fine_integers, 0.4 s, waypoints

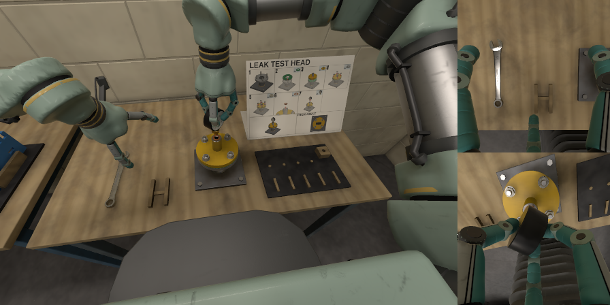R 472 -32 1067, 1 1 -100, -71 -71 -1, 25, tips 0 -30 147, 13 9 145, -14 9 145. L 478 216 1030, 48 0 -88, 43 -87 23, 142, tips 0 82 147, 71 -41 147, -71 -41 147. Base. Head -8 52. Camera 101 -9 1387, 61 -9 -79, -14 -99 0
47211,-3247,106744,-28911,11997,-151,2516,0,-2973,14712,1322,871,14465,-1376,851,14475,47812,21565,102960,28332,7437,7171,14210,0,8181,14683,7062,-4098,14656,-7105,-4092,14667,0,0,0,-1423,9002

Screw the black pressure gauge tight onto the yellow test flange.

47029,-3274,106300,-28777,11941,-290,983,0,-1178,14014,1115,-296,14122,-1240,-214,14182,47800,21560,102970,28329,7436,7168,14169,0,8156,14726,7050,-4089,14656,-7040,-4124,14640,5,-2,-1,-1415,8999
